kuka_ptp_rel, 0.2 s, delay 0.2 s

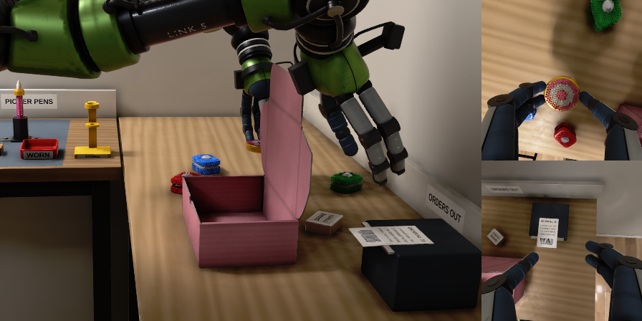R joints 15 6 102 48 -99 68, 569 -245 196, 44 7 -89, 14 -99 -1, 71, tips 0 -45 146, 12 44 147, -12 44 147. L joints 13 13 78 38 -90 80, 562 264 82, 10 5 -99, 9 -99 -4, 49, tips 0 34 145, 12 -32 146, -12 -31 147. Torso joints 808. Base. Camera 275 -1004 410, 19 94 -27, 98 -18 4

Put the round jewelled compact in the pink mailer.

R: GRIP(71.6)
L: PTP_REL {A1 -2.78, A2 -5.98, A3 7.84, A4 0.34, A5 -2.04, A6 -2.50}
L: GRIP(33.9)
